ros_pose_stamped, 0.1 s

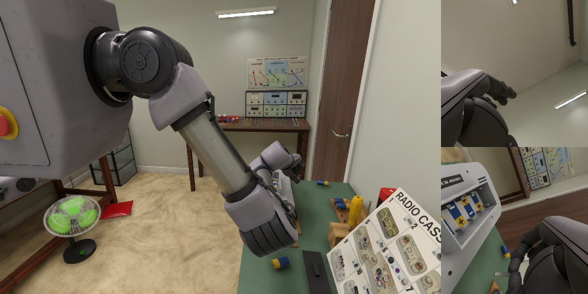R 472 -538 158, 13 -55 -82, 99 2 14, 0, tips 15 38 108, 21 49 110, 5 44 65, -12 42 58, -28 40 52. L 311 269 381, 98 -14 -16, -17 -5 -98, 96, tips 15 12 123, 26 -105 124, 5 -106 125, -16 -106 122, -40 -102 103. Base. Camera -321 -391 590, 92 17 -35, 17 -98 -4
right_pose: {position: {x: 0.4719, y: -0.5382, z: 0.1581}, orientation: {x: 0.683, y: 0.667, z: -0.155, w: 0.255}}
right_gripper: {position: 0.0000}
right_thumb: {thumb_x: 0.0151, thumb_y: 0.0376, thumb_z: 0.1082}
right_index: {index_x: 0.0210, index_y: 0.0491, index_z: 0.1095}
right_middle: {middle_x: 0.0050, middle_y: 0.0440, middle_z: 0.0648}
right_ring: {ring_x: -0.0117, ring_y: 0.0420, ring_z: 0.0575}
right_little: {little_x: -0.0276, little_y: 0.0397, little_z: 0.0523}
left_pose: {position: {x: 0.3108, y: 0.2689, z: 0.3810}, orientation: {x: -0.520, y: 0.558, z: -0.502, w: 0.407}}
left_gripper: {position: 0.0960}
left_thumb: {thumb_x: 0.0150, thumb_y: 0.0120, thumb_z: 0.1231}
left_index: {index_x: 0.0259, index_y: -0.1055, index_z: 0.1244}
left_middle: {middle_x: 0.0050, middle_y: -0.1062, middle_z: 0.1253}
left_ring: {ring_x: -0.0161, ring_y: -0.1064, ring_z: 0.1217}
left_little: {little_x: -0.0397, little_y: -0.1020, little_z: 0.1032}
base: {forward: 0.0000, left: 0.0000, turn_left: 0.000}

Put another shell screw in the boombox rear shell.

right_pose: {position: {x: 0.5080, y: -0.5056, z: 0.1597}, orientation: {x: 0.669, y: 0.642, z: -0.197, w: 0.318}}
right_gripper: {position: 0.0002}
right_thumb: {thumb_x: 0.0161, thumb_y: 0.0413, thumb_z: 0.1067}
right_index: {index_x: 0.0210, index_y: 0.0457, index_z: 0.1072}
right_middle: {middle_x: 0.0050, middle_y: 0.0440, middle_z: 0.0647}
right_ring: {ring_x: -0.0116, ring_y: 0.0421, ring_z: 0.0575}
right_little: {little_x: -0.0273, little_y: 0.0395, little_z: 0.0517}
left_pose: {position: {x: 0.3112, y: 0.2697, z: 0.3813}, orientation: {x: -0.519, y: 0.559, z: -0.502, w: 0.407}}
left_index: {index_x: 0.0259, index_y: -0.1054, index_z: 0.1244}
base: {forward: 0.0001, left: 0.0000, turn_left: 0.000}
